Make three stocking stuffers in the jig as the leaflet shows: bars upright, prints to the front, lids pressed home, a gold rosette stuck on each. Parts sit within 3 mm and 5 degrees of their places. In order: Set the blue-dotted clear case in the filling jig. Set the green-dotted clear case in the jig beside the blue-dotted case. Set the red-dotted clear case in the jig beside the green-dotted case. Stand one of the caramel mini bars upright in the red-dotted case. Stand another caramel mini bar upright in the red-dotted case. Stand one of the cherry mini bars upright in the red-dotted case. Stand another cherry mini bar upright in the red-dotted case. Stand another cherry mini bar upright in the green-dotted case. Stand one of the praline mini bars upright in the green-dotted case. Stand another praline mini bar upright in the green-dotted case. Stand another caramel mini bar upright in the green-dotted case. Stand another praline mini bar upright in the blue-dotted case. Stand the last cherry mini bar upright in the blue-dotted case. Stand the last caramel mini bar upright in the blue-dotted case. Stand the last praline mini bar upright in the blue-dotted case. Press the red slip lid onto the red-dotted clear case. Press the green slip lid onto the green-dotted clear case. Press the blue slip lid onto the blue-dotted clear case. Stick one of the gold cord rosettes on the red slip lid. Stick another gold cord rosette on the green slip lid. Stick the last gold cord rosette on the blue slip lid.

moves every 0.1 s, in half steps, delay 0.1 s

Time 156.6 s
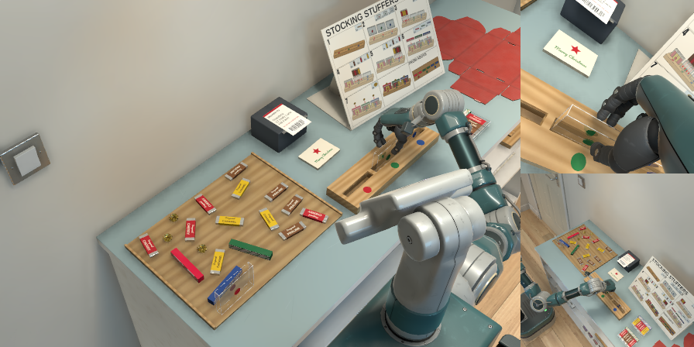C547 R578766524496600499431498573026t515526625i524568625m507568625r490541563l478539556e619744435

R502462496
R483436493r500500502l500500502
R455422487502496496500
R421430471501490494500
R395450451499486491500
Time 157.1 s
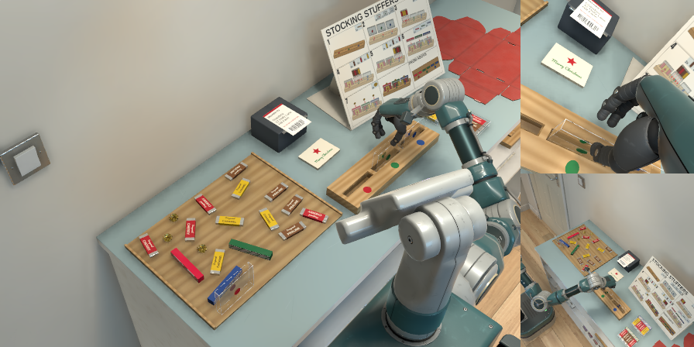C547 R574756524497600499431498572026t515526625i524568625m506568625r490541566l478539559e619740437

R386472430492486494500
R394482413482488497500
R405478403472492505500
R412470399462494512500
R412468401461496516500
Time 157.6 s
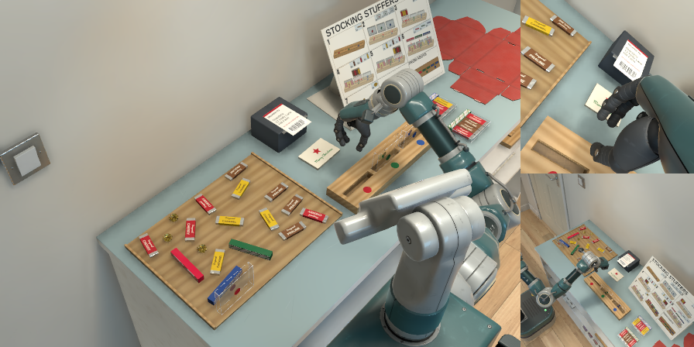C547 R548747506501599489424508564026t515526625i524568625m506568625r490541566l478540559e614736443

R403472406468494514500
R394482407477494512500e441528512
R390490407485492509500e435530509
R390498405491492505500e434530507
R394502402e433526504
